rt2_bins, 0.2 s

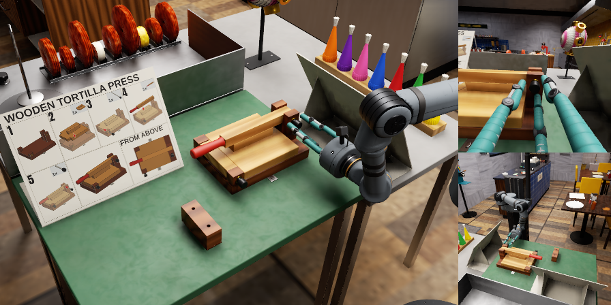R 596 218 109, 100 0 1, 0 -71 71, 42. Base. Camera -216 1064 993, 61 -45 -65, -58 -82 2

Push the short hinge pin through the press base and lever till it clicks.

0 120 128 128 128 128 128 172 128 128 128
